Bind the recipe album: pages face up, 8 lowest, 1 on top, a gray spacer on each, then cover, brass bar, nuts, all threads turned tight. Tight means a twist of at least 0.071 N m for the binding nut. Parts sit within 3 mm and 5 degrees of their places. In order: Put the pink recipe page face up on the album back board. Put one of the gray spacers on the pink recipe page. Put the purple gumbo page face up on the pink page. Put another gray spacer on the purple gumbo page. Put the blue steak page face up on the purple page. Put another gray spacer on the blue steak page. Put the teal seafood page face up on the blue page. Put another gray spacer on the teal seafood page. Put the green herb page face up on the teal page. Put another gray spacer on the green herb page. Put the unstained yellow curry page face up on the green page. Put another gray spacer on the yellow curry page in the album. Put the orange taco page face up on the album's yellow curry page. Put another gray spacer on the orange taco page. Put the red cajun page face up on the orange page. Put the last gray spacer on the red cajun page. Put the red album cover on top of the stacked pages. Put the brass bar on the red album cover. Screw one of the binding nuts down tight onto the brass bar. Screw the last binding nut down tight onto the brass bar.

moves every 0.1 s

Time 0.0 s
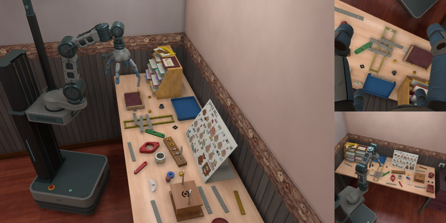C538 R438698595500600500515500599160t500407658i593500658m500593658r407500658e370657591

Rt500501500i499500500m500499500r501500500
R500499500t500512500i488500500m500488500r512500500
hold
R500499500t500511499i489500499m500489499r511500499
Rt500510499i490500499m500490499r510500499
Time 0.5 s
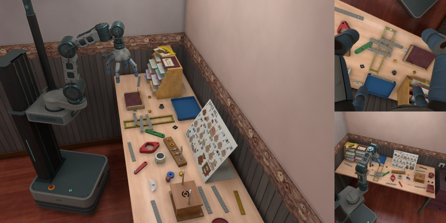C538 R438698595500600500515500599144t500419658i582500658m500582658r418500658e370657591

Rt500511500i489500500m500489500r511500500
Rt500513500i488500500m500488500r512500500
Rt500513500i488500500m500488500r512500500
Rt500512500i488500500m500488500r512500500
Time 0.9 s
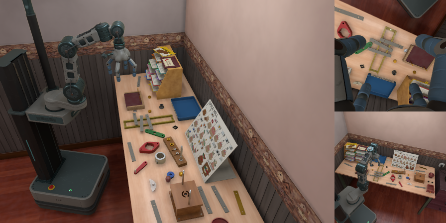C538 R438698595500600500515500599116t500434657i569500658m500569658r431500658e370657591

Rt500512500i488500500m500488500r512500500
Rt500512500i488500500m500488500r512500500
Rt500512500i488500500m500488500r512500500
Rt500512500i488500500m500488500r512500500
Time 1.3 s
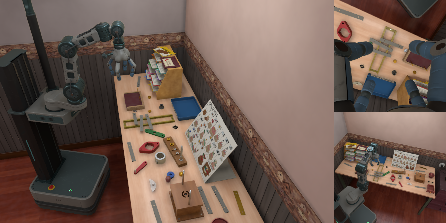C538 R438698595500600500515500599088t500448657i555500658m500555658r445500658e370657591

R500499499t500512500i488500500m500488500r512500500
R499499495500503500500t500512500i488500500m500488500r512500500
R498498486500508499500t500512500i488500500m500488500r512500500
R497497476500515499500t500512500i487500500m500487500r513500500
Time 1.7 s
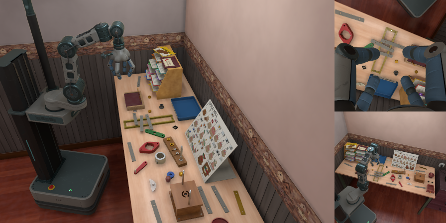C538 R437697592500600500520500598059t500463657i541500658m500541658r459500658e369657590

R494495466501521499500t500505500i487500500m500487500r513500500e493500496
R490494456501527498500t500505500i494500500m500494500r506500500e490500496
R484493449500533498500t500502500i495500500m500495500r505500500e488500496
R478491442500538497500t500507498i492500497m500492497r508500497e487500496
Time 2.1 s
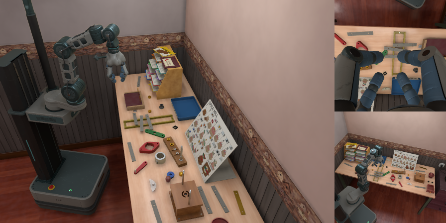C538 R433695575503600501556498583041t500471658i531500658m500531658r469500658e366656588

R471491438500543497500t500501500i497500500m500497500r503500500e485500498
R462490437501547497500i499500500m500499500r501500500e485500500
R454490438500551496500i502500501r498500501e485500503
R446490441500553496500e486501506
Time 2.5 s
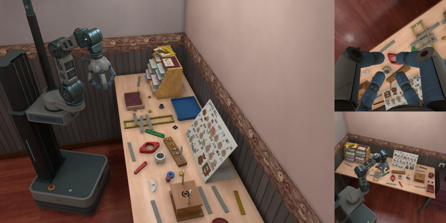C538 R418691549508600499595493530036t500472657i528500657m500528657r472500657e359656588

R438490446500555496500e489502509
R433490454500557496500e492502512
R430490463499557496500e496502514
R429491472499556496500e500503515
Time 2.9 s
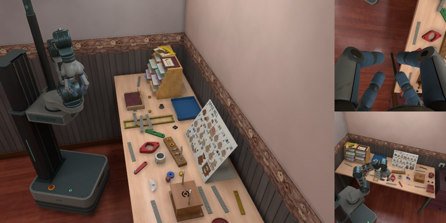C538 R390687529511599491586486451037t500472657i528500657m500528657r472500657e355657592

R430492481499554496500e504503514
R433493490498552496500e507504513
R438493497498549496500e511504512
R445494503498546496500
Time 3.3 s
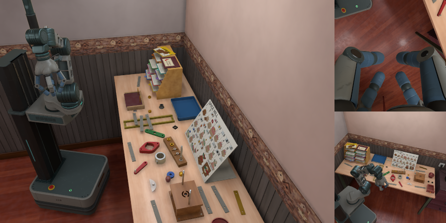C538 R362683524509598481527480406037t500472657i528500657m500528657r472500657e357659597

R452495506498542497500
R459496509498536498500
R467496510498530498500
R474497510499525498500
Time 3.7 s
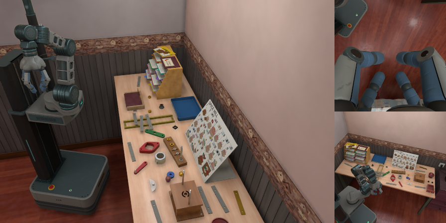C538 R344681528503597475474477406037t500472657i528500657m500528657r472500657e362660599

R481498508499519499500
R488499505499512500500
R495500502500505500500
R499500501
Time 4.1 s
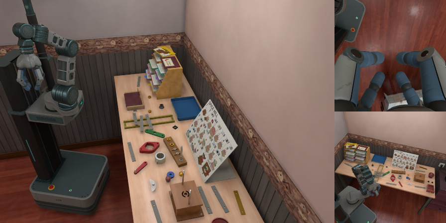C538 R338681530499596474456476413037t500472657i528500657m500528657r472500657e364661599

hold
R500500500500500500500
hold
hold
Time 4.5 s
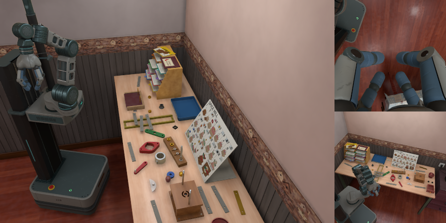C538 R338681530499597474456476413037t500472657i528500657m500528657r472500657e364661599

B500500503
B499500508
B498500515
B497500520
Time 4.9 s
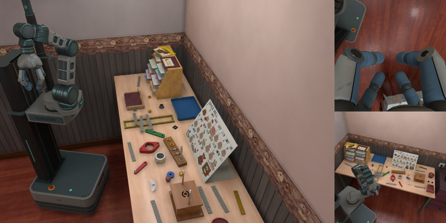C538 R340681531500597474458476412037t500472657i528500657m500528657r472500657e364661600

B497500526
B496500531
B496500536
B495500541
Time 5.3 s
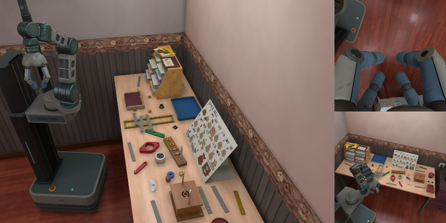C538 R346681535503597474467476408037t500472657i528500657m500528657r472500657e363661605

B494500546
B494500551
R500500501 B493500555
B492500559
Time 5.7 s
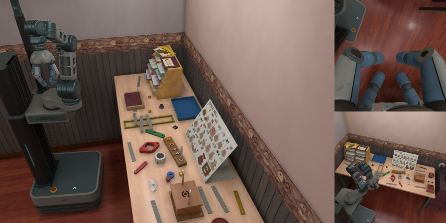C538 R354681542507597475483476404037t500472657i528500657m500528657r472500657e359661613

B492500563
B492499567
R501500500 B491499571
B491499573
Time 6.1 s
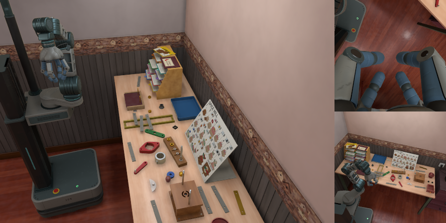C538 R363681552512597477503476403037t500472657i528500657m500528657r472500657e353661624

B491499576
B490499578
B490499580
B490499582
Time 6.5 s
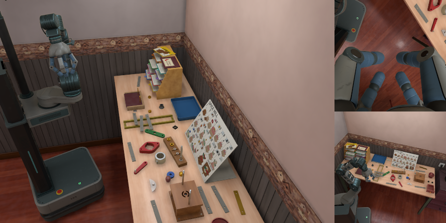C538 R370681567517597480526476406037t500472657i528500657m500528657r472500657e344661633

B489499583
B489499584
B490499584
B490499585
